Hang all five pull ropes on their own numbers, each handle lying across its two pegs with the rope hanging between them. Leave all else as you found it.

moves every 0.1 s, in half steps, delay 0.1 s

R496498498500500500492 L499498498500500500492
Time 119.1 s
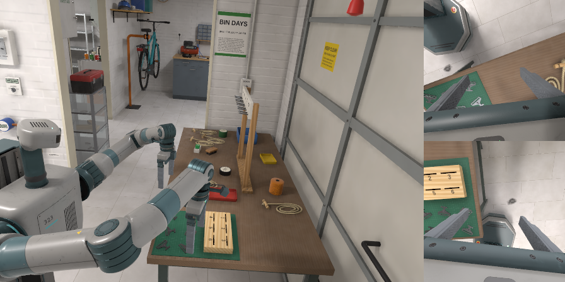C522 R498677454500600500477500403128e449623385 L456691571500600500523500597128e404661626

R483490475500500497500 L502486490500500497500
R459480440499500496484 L511470478499500496492
R439468405499500493500 L518454468499500493500
R428464388499500493492 L521446460498500491492
R423462385499500493500 L523444458498500491500
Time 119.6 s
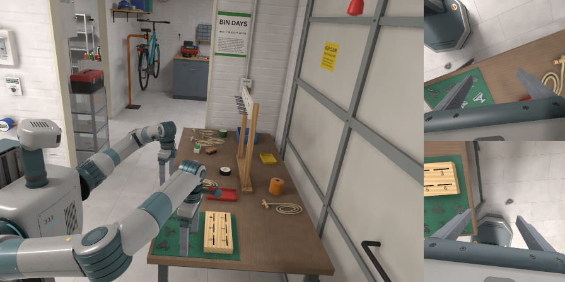C522 R491673444503600499477500403104e446621375 L458686568502600500523500597104e407659625

R422464388498500494492e437480387 L523446461498500491492
R422462388497500493500e429478390 L524446463498500491500
R423462385497500493492 L523446461498500491492
R421464383498500494500 L523446461498500491500
R421464383498500494492 L524446460498500491492
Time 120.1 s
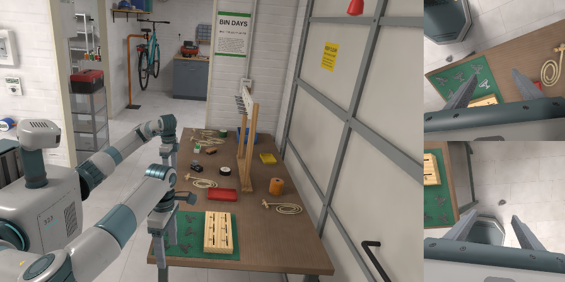C522 R476666420510600498477500403088e432617350 L464675560509600498523500597088e415650622

R423464385498500494500 L524444460498500491500
R423462385498500494492e406498409 L524444460498500491492
R423462385497500493500e396494412 L523444461498500491500
R423462385497500493492e382486418 L523446461498500491492
R421462386498502494500e380492422 L523446461498500491500e522448477
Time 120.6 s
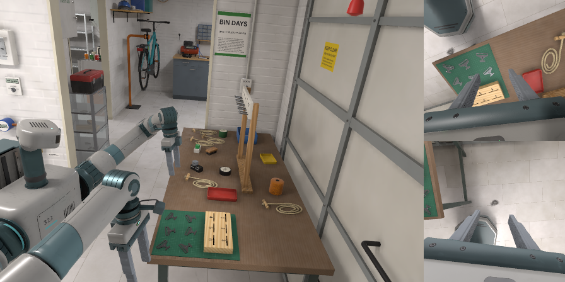C522 R460658396516599497477501403064e412616329 L469664551515599497523500597064e422640618

R421462386498502494492e383506428 L523446461498500491492e517442476
R423464385498500494500e388520431 L523444461498500491500e514442476
R423464385497500493492e379520439 L524444460498500491492e514442476
R424464387497500493500e376520446 L524446460498500491500e511442473
R424464387497500493500e381528452 L523446461498500491500e506440472
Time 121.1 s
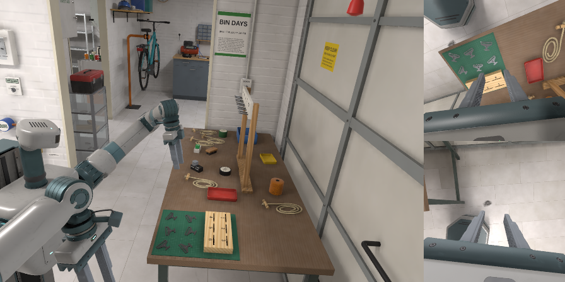C522 R444651372521598495477501403048e386618313 L475653543520598495523500597048e426629613

R438472411e413530465 L517456471498500491500e501452479
R462482446 L511472481
hold
hold
R498498501 L500500503
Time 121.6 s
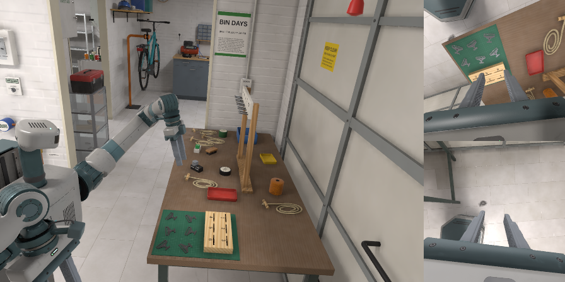C522 R434647359524597495477501403048e369622307 L477646538524597495523500597048e427620609

hold
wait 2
R497498500 L496498501
hold
L496496501
hold
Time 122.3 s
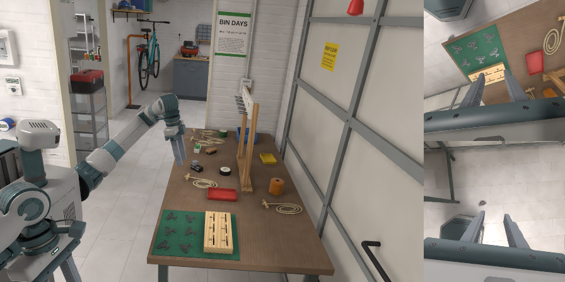C522 R434647359524597494477500403048e369622307 L478646538524597494523500597048e426620609

R497498500
L497498500
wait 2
R497494500e499496498 L497494500e502494499
R497486500e499488498 L497486500e502488499
R497476500e499478498 L497476500e502476499
R497466500e500468500 L497466500e502466499
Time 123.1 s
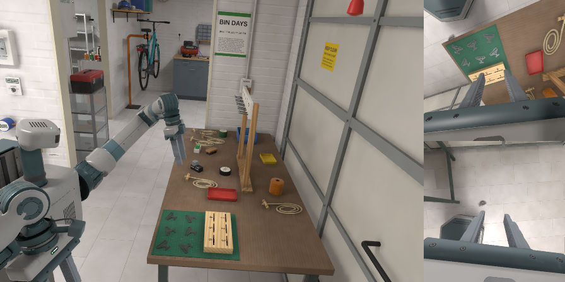C522 R434646358524597494477500403048e369621307 L477645538524597494523500597048e426619609

R498456501e502460499 L497456500e502458499
R498446501e503452500 L498446501e503450497
R498438501e504446502 L498438501e502444496
R497440500e503448500 L498440501e502444496
R497442500e503448500 L497442500e502446499
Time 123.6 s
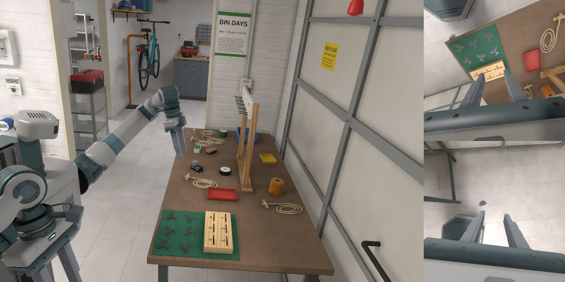C522 R434636359524597494477500403048e369612307 L477636539524597494523500597048e426610609

R497446500e502450499 L497446500e502446499
R498446501e500448500 L497446500e502446499
R498450501e500450500 L497450500e502450499
R498452501e500452500 L497452500e502452499
R497452500e502454499 L497452500e502452499
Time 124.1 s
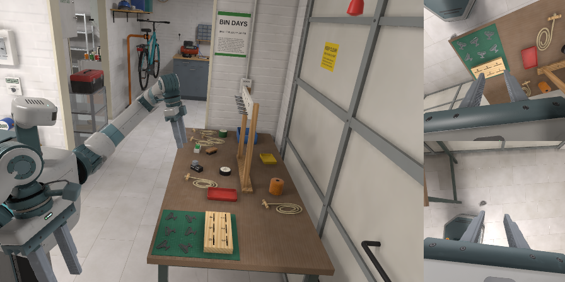C522 R434626359524597494477500403048e369601307 L477625539524597494523500597048e426599609

R497448500e502452499 L497448500e502450499
R497448500e502452499 L497446500e502448499
R497448500e502450499 L497448500e502450499
R497448500e502452499 L498448501e502450499
R497448500e502452499 L498450501e502450499
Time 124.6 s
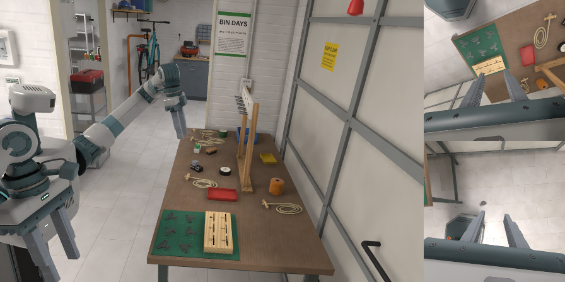C522 R434614359524597494477500403048e369591307 L477614538524597494523500597048e426589609

R498450501e502452499 L498450501e502450499
R498450501e500450500 L497450500e502450499
R498450501e500452500 L497450500e502450499
R497450500e500452500 L497450500e502452499
R497450500e502454499 L497450500e503452497
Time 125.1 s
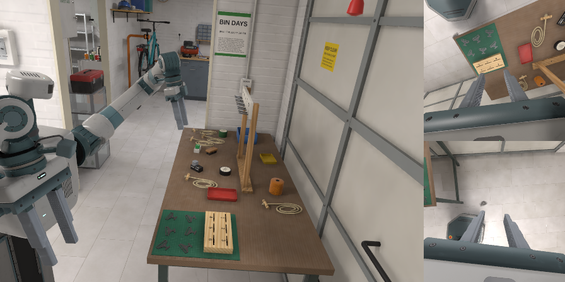C522 R434604359524597494477500403048e369580307 L477604539524597494523500597048e426578609

R497450500e502454499 L497450500e503452500
R497452500e502454499 L497450500e503450500
R497450500e502452499 L497448500e503450500
R496448501e500450500 L497448500e502448499
R497448503e500450500 L497448500e502450499
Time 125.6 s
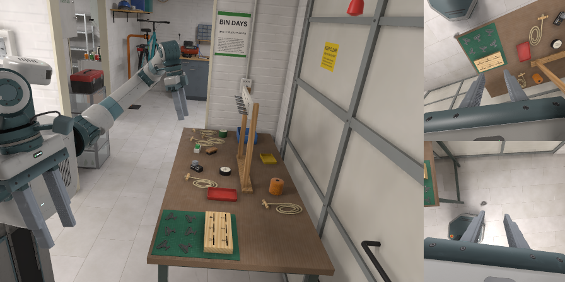C522 R434595358524597494477500403048e369570307 L477594538524597494523500597048e426568609

R497448503e500452500 L497450500e502450499
R498452501e502454499 L498450501e502452499
R497452500e502454499 L498450501e502452499
R497452500e502454499 L497452500e503452500
R497448500e502452499 L496450501e503450500
